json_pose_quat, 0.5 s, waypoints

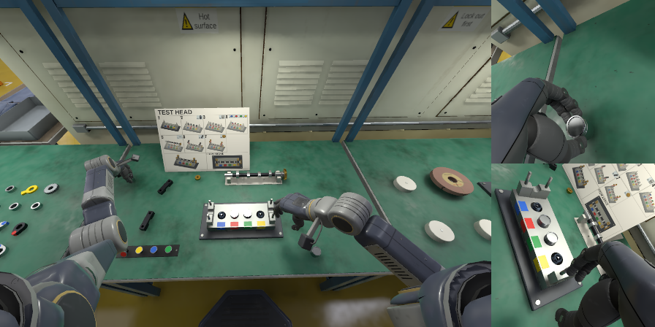R 357 -139 146, 1 0 -100, 75 66 0, 46, tips 15 16 124, 23 77 125, 6 77 125, -10 41 65, -21 40 58. L 626 532 27, 0 0 -100, -86 -50 0, 23, tips 15 -28 124, 24 -67 125, 6 -66 124, -10 -40 60, -21 -40 55. Base. Camera 112 -1 710, 66 -1 -75, -2 -100 0
{"right": {"position": [0.357, -0.139, 0.146], "rotation": [0.004, 0.413, 0.911, 0.000], "gripper": 0.046, "thumb": [0.015, 0.016, 0.124], "index": [0.023, 0.077, 0.125], "middle": [0.006, 0.077, 0.125], "ring": [-0.010, 0.041, 0.065], "little": [-0.021, 0.040, 0.058]}, "left": {"position": [0.626, 0.532, 0.027], "rotation": [0.000, 0.867, -0.498, 0.000], "gripper": 0.023, "thumb": [0.015, -0.028, 0.124], "index": [0.024, -0.067, 0.125], "middle": [0.006, -0.066, 0.124], "ring": [-0.010, -0.040, 0.060], "little": [-0.021, -0.040, 0.055]}, "base": [0.000, 0.000, 0.000]}

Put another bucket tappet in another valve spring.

{"right": {"position": [0.304, -0.239, 0.095], "rotation": [0.002, 0.237, 0.971, 0.002], "ring": [-0.010, 0.041, 0.066], "little": [-0.021, 0.040, 0.059]}, "left": {"position": [0.619, 0.510, 0.053], "rotation": [0.000, 0.860, -0.510, 0.001], "gripper": 0.008, "thumb": [0.017, -0.055, 0.114], "index": [0.022, -0.052, 0.120], "middle": [0.006, -0.054, 0.119], "ring": [-0.010, -0.041, 0.057], "little": [-0.021, -0.041, 0.052]}}
